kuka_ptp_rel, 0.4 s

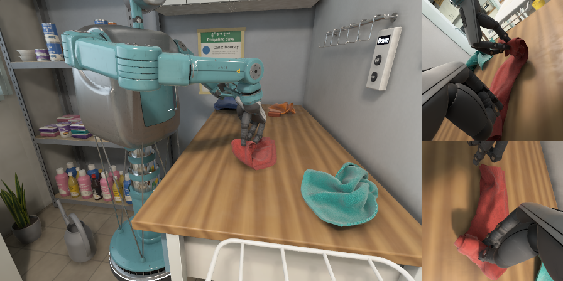R joints 89 21 -88 79 83 -71 -4, 529 -71 911, -16 -32 -93, 44 82 -36, 2, tips 15 34 125, 21 51 126, 4 51 126. L joints 42 41 -47 120 42 -60 17, 478 96 902, 15 -15 -98, -71 67 -21, 0, tips 21 -44 80, 18 -48 125, 6 -44 75. Torso joints 293. Base. Camera 707 -697 1163, -41 84 -36, 90 43 -2

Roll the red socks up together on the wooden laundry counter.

R: PTP_REL {A1 1.95, A2 -13.57, A3 -2.78, A4 -19.05, A5 2.75, A6 -10.97, A7 -7.35}
R: GRIP(0.0)
